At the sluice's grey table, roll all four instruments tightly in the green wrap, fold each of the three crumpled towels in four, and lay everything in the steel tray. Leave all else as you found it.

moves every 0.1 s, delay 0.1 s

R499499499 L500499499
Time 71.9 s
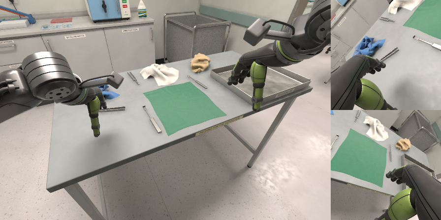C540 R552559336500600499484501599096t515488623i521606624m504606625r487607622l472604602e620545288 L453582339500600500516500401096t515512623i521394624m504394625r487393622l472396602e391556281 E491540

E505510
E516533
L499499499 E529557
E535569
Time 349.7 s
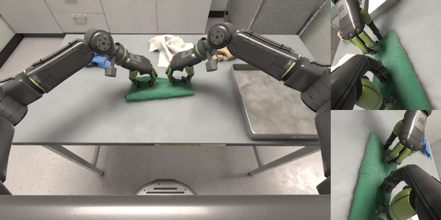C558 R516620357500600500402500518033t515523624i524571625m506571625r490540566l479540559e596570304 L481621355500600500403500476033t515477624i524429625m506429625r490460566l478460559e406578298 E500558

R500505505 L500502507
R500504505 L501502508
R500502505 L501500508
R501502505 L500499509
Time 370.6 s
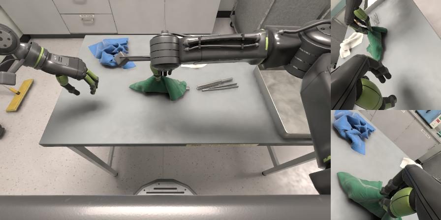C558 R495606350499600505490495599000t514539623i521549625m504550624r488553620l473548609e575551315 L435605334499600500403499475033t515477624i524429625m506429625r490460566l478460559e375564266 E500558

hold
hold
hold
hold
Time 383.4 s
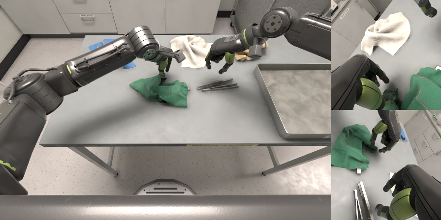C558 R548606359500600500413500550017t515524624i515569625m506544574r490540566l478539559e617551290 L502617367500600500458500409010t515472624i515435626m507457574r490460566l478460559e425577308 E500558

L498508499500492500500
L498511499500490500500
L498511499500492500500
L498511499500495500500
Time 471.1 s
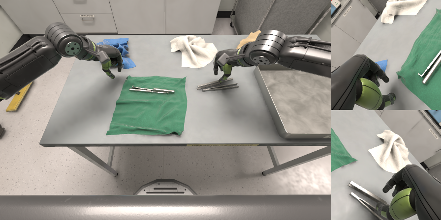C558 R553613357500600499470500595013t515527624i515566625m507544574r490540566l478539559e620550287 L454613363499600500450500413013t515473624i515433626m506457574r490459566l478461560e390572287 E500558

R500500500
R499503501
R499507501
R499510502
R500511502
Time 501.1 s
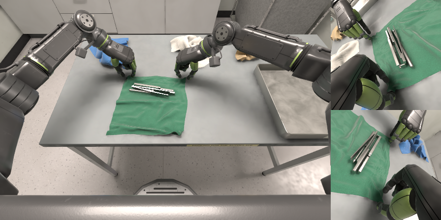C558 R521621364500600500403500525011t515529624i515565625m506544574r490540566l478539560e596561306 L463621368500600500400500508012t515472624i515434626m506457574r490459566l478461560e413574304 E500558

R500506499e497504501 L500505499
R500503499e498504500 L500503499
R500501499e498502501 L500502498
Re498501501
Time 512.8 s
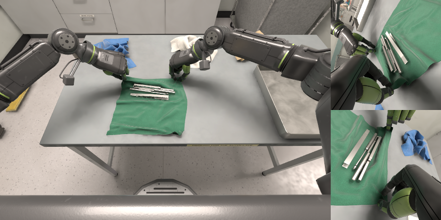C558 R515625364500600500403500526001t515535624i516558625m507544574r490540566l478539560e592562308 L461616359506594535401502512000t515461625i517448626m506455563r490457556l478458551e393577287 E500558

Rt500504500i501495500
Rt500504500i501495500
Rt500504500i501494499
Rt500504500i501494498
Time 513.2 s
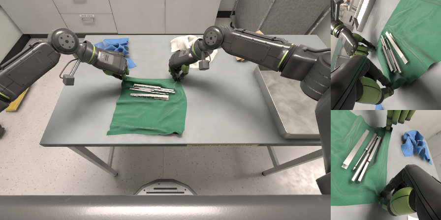C558 R515624364500600500403500526000t515539624i517554626m507544574r490540566l478539560e592562308 L461616359506594535401502512000t515461625i517448626m506455563r490457556l478458551e393577287 E500558

Rt500506500i501494498
Rt500505500i500498499
Rt501512496i501488496m500500499r500500499l501500499
Rt502522490i503477490m500500497r500500497l501500497
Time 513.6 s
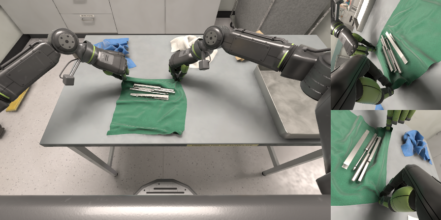C558 R515624364500600500403500526000t515541626i517554626m507544574r490540566l478539560e592562308 L461616359506594535401502512000t515461625i517448626m506455563r490457556l478458551e393577288 E500558

Rt504530485i506469484
Rt504530485m500500497r500500497l501500497
R501499499501500500500t506528486m500500497r500500497l501500497
R501497498i504479488m500500497
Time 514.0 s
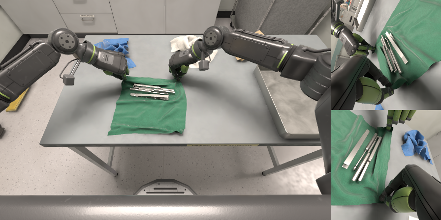C558 R515625364500600500403500526000t509551620i519539621m507544570r490540563l479539556e591563308 L461616359506594535401502512000t515461625i517448626m506455563r490457556l478458551e393577287 E500558

R501494497502499500500t509517492i503486492m500500497r500500497l500500498
R502493496503498500500m500500497r500500497l500500498
R503491495503499500500m500500497l500500498
R503490495504499499500t509519492i503484490m500500497r500501498l500501498
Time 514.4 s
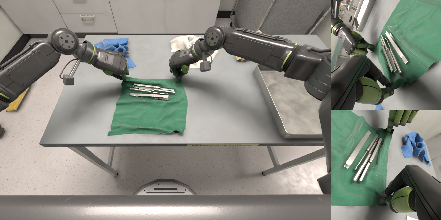C558 R516623363500600503403500524000t509552620i519539621m507545568r490540559l479539554e593562307 L461616359506594535401502512000t515461625i517448626m506455563r490457556l478458551e393577287 E500558

R502491495504499499500t509519491m500500497
R502492496503499500500t506492504i498512504m500499499r499502500l500501501
R501494497502499500500i498512505m500498503r499501504l500500503
R501495498t509513495i502490495
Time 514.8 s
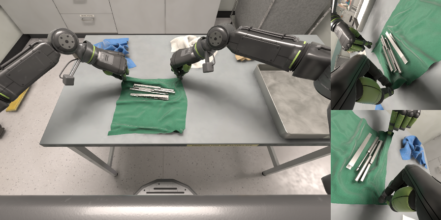C558 R516620362501600508403499523000t508550621i519541621m506545566r490541558l479540553e596559306 L461616359506594535401502512000t515461625i517448626m506455563r490457556l478458551e393577287 E500558

Rt507507498i501496498m500500497r500501498l500501498
Rt506498502i500505502m500500497r500501497l501501498
Rt506493503i499511503m500500499r500500499l501500499
Rt506497502i500506502m500499502r500499502l501499502
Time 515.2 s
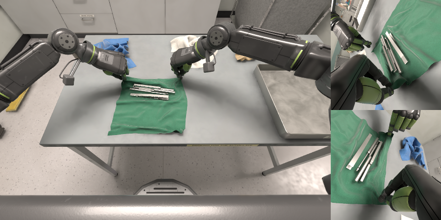C558 R516619362501600508403499522000t508549622i519542622m506545566r490542558l479541553e597559306 L461616359506594535401502512000t515461625i517448626m506455563r490457556l478458551e393577287 E500558

Rt505498501l500499502
R500499499500501500500t505496502i501506503r500500502
R500499499500502500500t504488502i500513504m500500502r500500502l500500502e498496502 L501499499
R500499499499505500500t504479503i500522504r500500503
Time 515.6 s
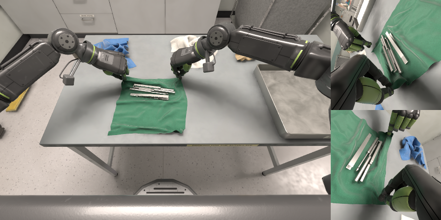C558 R516619362501600508403499523000t508549622i519543622m506544567r490541560l478540555e597559306 L461616359506594535401502512000t515461625i517448626m506455563r490457556l478458551e393577287 E500558

R500500499498510501500t504476502i500525503m500500502r500501503 L502500499
R499500499498513502500t503483501i499517501m500500505r500500502l500500502 L503500500
R499500500498515501500t501493500r500500502 L503500500
R499500500498516501500t501498500i498502500l500500502 L503499500
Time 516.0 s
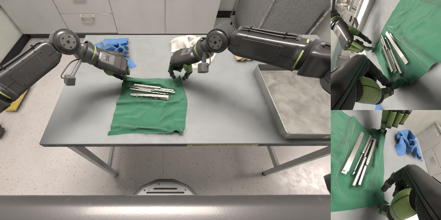C558 R516619362501600505408499538015t512526624i519568626m506544572r490541564l478540557e597557306 L462616359506594535401502512000t515461625i517448626m506455563r490457556l478458551e393577288 E500558

R498500499498516502500i498500500 L503500499501500500500
R499499500497516502500t501500500i497500500r500499501 L503500499
R500499500497514501500t501500500i498500500 L503500499
R499500499498511500500r500499501l501499501e497495502 L503499500
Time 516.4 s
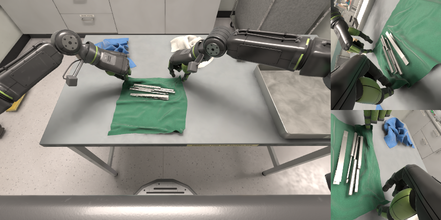C558 R515620362500600501419499559017t513525624i516569626m506544574r490541565l478540558e597555306 L463617359506593536401502512000t515461625i517448626m506455563r490457556l478458551e393577288 E500558

R499500499499507500500t501500500
R500499499500504500500
hold
hold
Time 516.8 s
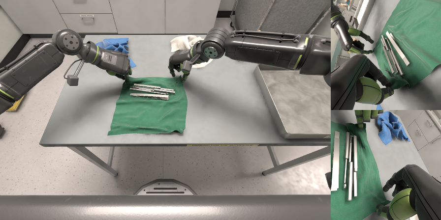C558 R515620362500600500425500567017t514525624i516569626m506544574r490540566l479539559e597553307 L463617360506593536401502512000t515461625i517448626m506455563r490457556l478458551e394577288 E500558

hold
R500500500
R500501500500500501500
R500502499
R501504499
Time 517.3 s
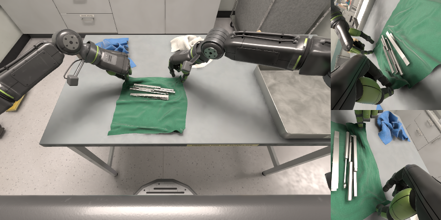C558 R515620362500600500425500567017t514525624i516569626m506544574r490540566l479539559e597554307 L463617360506593536401502512000t515461625i517448626m506455563r490457556l478458551e394577288 E500558

R500505499501500501500
R499506499
R500505499501500501500
R500504500
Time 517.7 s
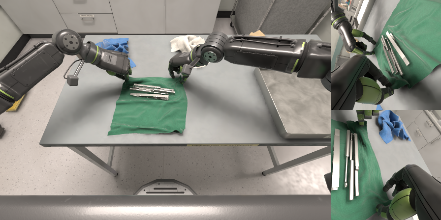C558 R515623362499600501425498567017t514525624i516569626m506544574r490540566l479539559e597555306 L463616360506593536401502512000t515461625i517448626m506455563r490457556l478458551e394577288 E500558

R500503500
R500502499
hold
Rt501501500
hold
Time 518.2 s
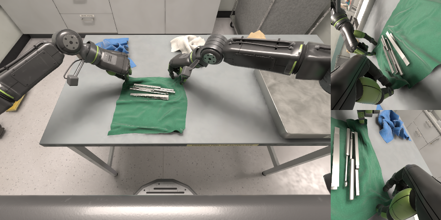C558 R515624363498600501425498567016t515525624i516569626m506544574r490540566l479539559e596556307 L463617360506593536401502512000t515461625i517448626m506455563r490457556l478458551e394577288 E500558

hold
Rt501505500i500495500
hold
Ri499494500
Rt500504500i500494500
Rt500504500i500494500
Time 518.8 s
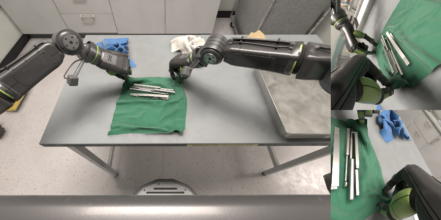C558 R515624363498600501425498567009t515529624i515563626m506544574r490540566l479539559e596556306 L463617360506593536401502512000t515461625i517448626m506455563r490457556l478458551e394577289 E500558

Ri501494500
Rt500504500i501494500
Rt500504500i501494500
Rt500504500i501494499
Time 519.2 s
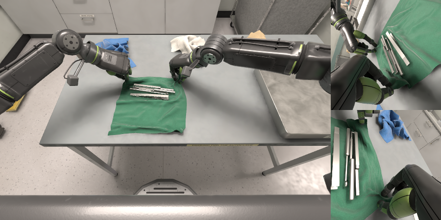C558 R515624363498600501425498567002t515534624i516556626m506544574r490540566l479539559e596556306 L463616360506593536401502512000t515461625i517448626m506455563r490457556l478458551e394577289 E500558

Rt500504500i501493499
Rt500504500i501494499
Rt500505500
Rt500506500
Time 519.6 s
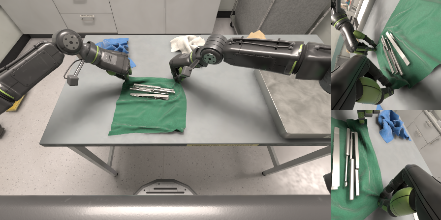C558 R515624363498600501425498567000t515537625i517551626m506544574r490540566l479539559e596556307 L463616360506593536401502512000t515461625i517448626m506455563r490457556l478458551e394577289 E500558

Rt500507498i500494498
Rt502519493i503483493m500499498r500500498l500500498
Rt503529487i505473486m500500497r500500497
Rt503532486i506470484m500500497l501500497
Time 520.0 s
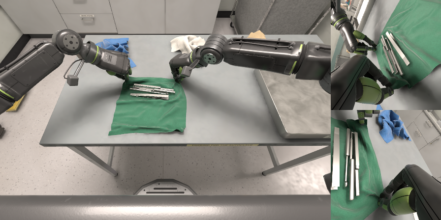C558 R515624363498600501425498567000t515537625i517550625m506544573r490540565l479539558e596556307 L463616360506593536401502512000t515461625i517448626m506455563r490457556l478458551e394577289 E500558

Rm500500497r500500497
Rm500500497r500500497l501501497
Rm500500497
Rm500500497r500500497l500500498
Rm500500497l500500498
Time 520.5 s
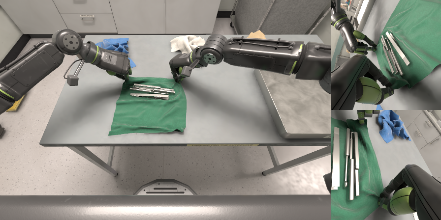C558 R515624363498600501425498567000t515537625i517551625m506544568r490540561l479540555e596556307 L463616360506593536401502512000t515461625i517447626m506455563r490457556l478458551e394577289 E500558

Rm500500497r500501497l500500498
Rm500500497l500501498
hold
Rm500501498r499501498l500501499
Rl500501499
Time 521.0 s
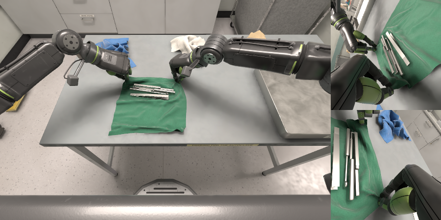C558 R515624363498600501425498567000t515537625i517551625m506544563r490541557l479541552e596556307 L463616360506593536401502512000t515461625i517447626m506455563r490457556l478458551e394577289 E500558

Rr500501499
Rr500502499
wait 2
R501500498
R501499498501499500500
R501496497502497499500
R501494496502496499500
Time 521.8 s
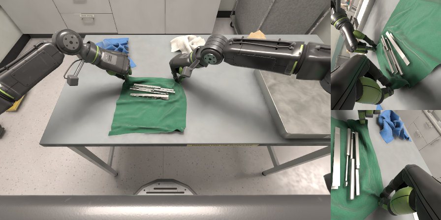C558 R515624362498600502425497566000t515537625i517551625m506545563r490543556l478541551e597556306 L463617360506593536401502512000t515461625i517447626m506455563r490457556l478458551e394577288 E500558

R501492496503496499500
R501491495503495498500
R501491496503495498500
R501493496502496499500
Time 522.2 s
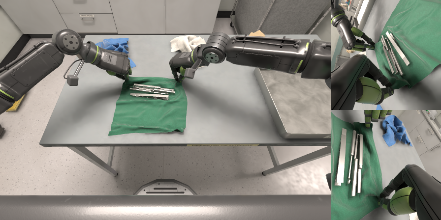C558 R515621361500600506421497561000t515537625i517551625m506545563r490543556l478541551e598555306 L463616360506593536401502512000t515461625i517447626m506455563r490457556l478458551e394577288 E500558

R500495497502497499500
R500496498
hold
hold
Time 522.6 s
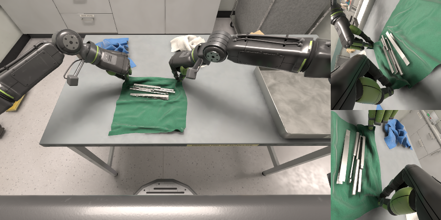C558 R515619360502600509418496557000t515537625i517551625m506545563r490543556l478541551e599554305 L463617360506593536401502512000t515461625i517447626m506455563r490457556l478458551e394577288 E500558

R501499499
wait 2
R500498498501499500500
R500497497501498500500
R501495494503497499500
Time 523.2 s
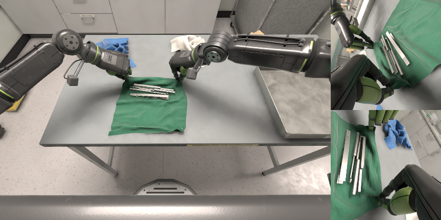C558 R515619360502600509417496556000t515537625i517551625m506545563r490543556l478541551e599554305 L463617360506593536401502512000t515461625i517447626m506455563r490457556l478458551e394577288 E500558

R501493491505495498500e504493498
R501492489507494498500 L500498499
R500491486507493498500 L499498498
R500491485508493497500 L499497498501500500500
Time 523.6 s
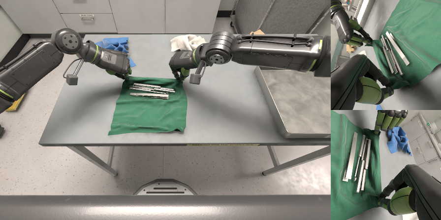C558 R515616357503599516414494551000t515537625i517550625m506545563r490543556l478541551e601551304 L463616360506593535401502512000t515461625i517447626m506455563r490457556l478458551e394577288 E500558

R500493484509493496500 L499498498502500500500
R500495483509493496500 L499499497503500500500
R500497483509494496500 L498499495503500500500
R499500483510495496500 L498500494504500499500
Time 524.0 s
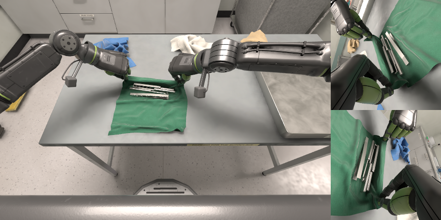C558 R515613351506595531408493539000t515537625i517550625m506545563r490543556l478541551e605550302 L463615359506592538401502512000t515461625i517447626m506455563r490457556l478458551e393577287 E500558

R499503484510496497500 L498501493505500499500
R499504485509497497500 L498502493506500499500
R499505486508498497500 L498502493506500499500
R500504489506499498500 L498501494505500499500e493497491
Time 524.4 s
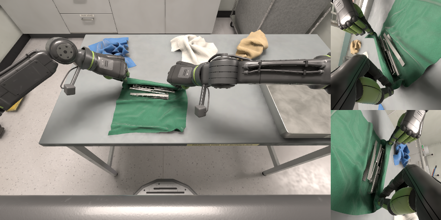C558 R515614345508589545406492533000t515538625i517551625m506545563r490543556l478541551e607554300 L462616357508589545401503512000t515461625i517447626m506455563r490457556l478458551e389578283 E500558

R501502493504499499500 L499500495504500500500e495497493
R501500496
hold
L499500499
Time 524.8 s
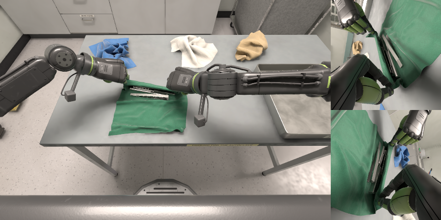C558 R514616342508587549405491531000t515538625i517551625m506545563r490543556l478541551e607558299 L462617355509586549401503513000t515461625i517447626m506455563r490457556l478458551e387578280 E500558

hold
hold
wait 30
R501500499501500500500 L499499499501500500500
R501501498501500499500 L499500497
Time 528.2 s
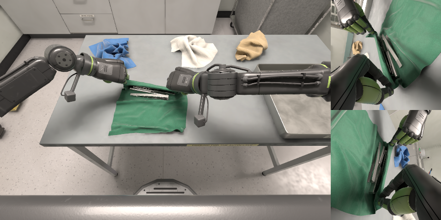C558 R514616342508586550405491531000t515538625i517551625m506545563r490543556l478541551e607558299 L462617355509586550401503513000t515461625i517447626m506455563r490457556l478458551e387578280 E500558

R501502495502499498500 L499501495503500500500
R500503494504499498500 L499501493504500499500
R500505493505499498500 L499502491505499499500
R500505492505498498500 L498503491506499499500
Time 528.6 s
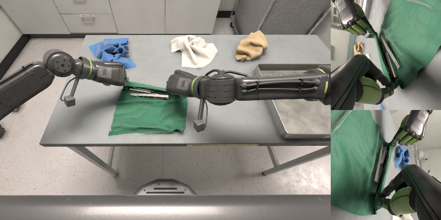C558 R514617341509584554405492530000t515538625i517551625m506545563r490543556l478541551e607560299 L461618353510584554401503513000t515461625i517447626m506455563r490457556l478458551e386578277 E500558

R500506492505498497500 L499504491506500499500
R501507493506498497500 L499504491506500500500
R500508492506498497500 L499505491506500500500
R500507492505499498500 L499506492506500499500
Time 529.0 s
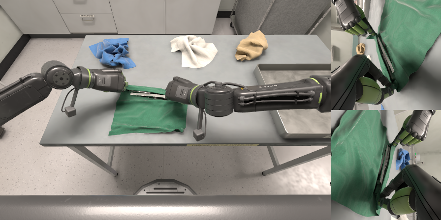C558 R514619338510578561404492526000t515538625i517551625m506545563r490543556l478541551e607564299 L461620350510579561401503513000t515460625i517447626m506455563r490457556l478458551e383579272 E500558

R500507494503499498500 L499506493504500499500
R501506495503500499500 L500504494503500500500
R501504497502500499500 L500503496502500500500
R501503497 L500503498501500500500
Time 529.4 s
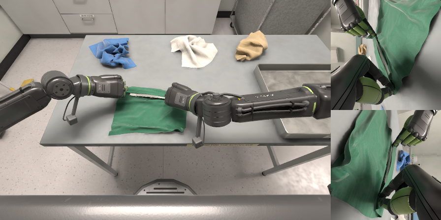C558 R513622336511575566403492525000t515538625i517551625m506545563r490543556l478541551e606568298 L461622347511575565401503513000t515460625i517447626m506455563r490457556l478458551e381579268 E500558

hold
R501501499500500500500
hold
hold
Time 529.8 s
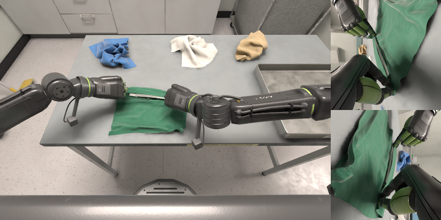C558 R513622336511574566403493524000t515538625i517551625m506545563r490543556l478541551e606569298 L461622347512574566401504513000t515460625i517447626m506455563r490457556l478458551e381579267 E500558

hold
R503500499t504530486i506472485 L498500499t503471487i506530485
R504500499t502519492i503483492m500499503r500499502l500499501 L497500499t502483492i503518491m500500503r500501502l500501501
R505500499t501501498i500503499m500499506r500499504l501498506 L497500500t500501498i500499498m500502507r500501504l501503504
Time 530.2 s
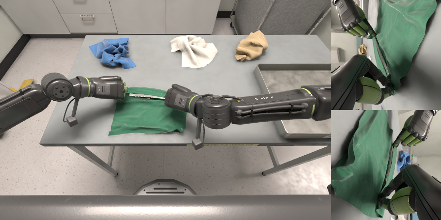C558 R513622336511574566403492524000t515538625i517551625m506545563r490543556l478541551e606569298 L461622347512574566401504513000t515460625i516447626m506455563r490457556l478458551e380579267 E500558

R505500498t500491499i498515500m500498509r500498509l500498505 L496500500t500511500i498487500m500500508r500502508l500501506
Rt500488500i498514499m500499508 Lt499514500i496488499m500500506l501501504
Rt499488501i498512500m500499504r500499505l500500502 Li498489500m500500502l500500502
Rt500495500i500504500m500500502 Lt500504500i500496500m500500502r500500502l500500502
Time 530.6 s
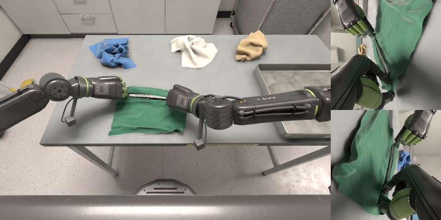C558 R515622336511574566403493524008t515530624i515564625m507543573r490541564l478539556e607569297 L459623347511574566401503513009t515470624i515436625m506456572r490460564l478460556e380579267 E500558

R501499500t500499500m500501501r500500501l501500502 Li500499500m500500502r500500502l500500502
Rt500501500i500499500 Li500501500
R501498499l500500502 L501497500l501500501
R501496499l500500502 L500496500m500500501l501500501
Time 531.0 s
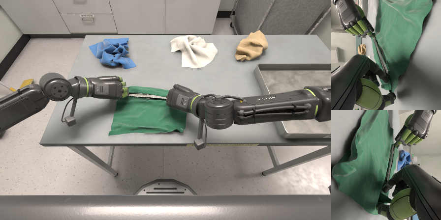C558 R515622336511574566403493524012t515528624i515566625m507544574r490541566l479539558e607569297 L459623347511574566401503513012t515472624i515434625m506456574r490460566l478460558e380579267 E500558

R501493499 L500493499
R501491499 L499491499
R502489498e501490502 L499488499
R502488498499500500500 L499487498
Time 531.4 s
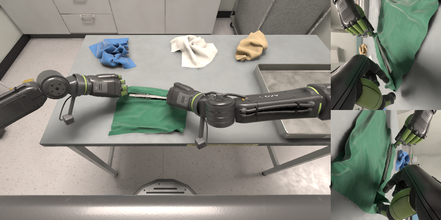C558 R515620336511574566403493524012t515528624i515566625m507544574r490541566l478539560e608567297 L459620347511574566401503513011t515472624i515435625m506456574r490460566l479460559e380578267 E500558

R502488496497500501500 L499488495497499500500
R503488495495501503500 L499489491494498501500
R503489492492501504500 L499490486491497502500
R503490489489501505500 L499491482489496502500
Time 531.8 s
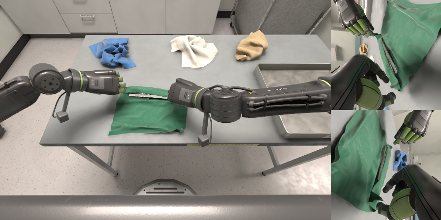C558 R516615334510578561404492526011t515528624i515566625m507544574r490541566l478539560e609562297 L458615345509578561401503511011t515472624i515435625m506456574r490460566l479460559e379575267 E500558

R503492487487501506500 L499491479487495502500
R503493487486502506500 L499493478485495502500
R503494487486502506500 L499494478485495502500
R502495486486502505500 L499495477486494501500
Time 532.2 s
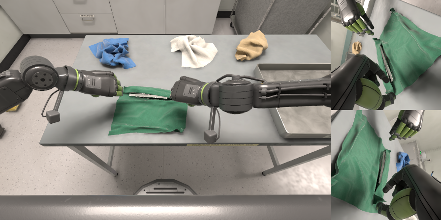C558 R517612328504589545405489530011t515528624i515566625m507544574r490541566l478539560e613558295 L457612335503589545400502503011t515472624i515435625m506456574r490460566l479460559e377572267 E500558

R502497485486502504500 L499497477487492500500
R501499485487502503500 L499499477487491499500
R501501484488502502500e502492499 L499501477487490499500
R501502484488503501500 L499502476488489499500
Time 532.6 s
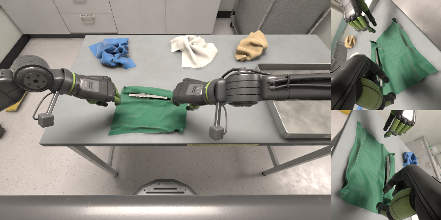C558 R517612321500597526407491535011t515528624i515566625m507544574r490541566l478539560e615554293 L456612325499597526400502490011t515472624i515435625m506456574r490460566l479460559e376569265 E500558

R501503484489503500500 L500503477489489498500
R500503485489503500500 L499503478489489498500
R500502486490502501500 L499502480490490498500
R500501488491502501500 L500502482491492498500
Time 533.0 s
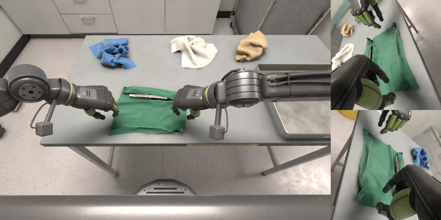C558 R517614314500600509408497540011t515528624i515566625m507544574r490541566l478539560e615553293 L456614315498600509404501473011t515472624i515435625m506456574r490460566l479460559e374567261 E500558

R501501491494502500500 L500501486493494499500
R501500494496501500500 L500500491496496500500
hold
hold
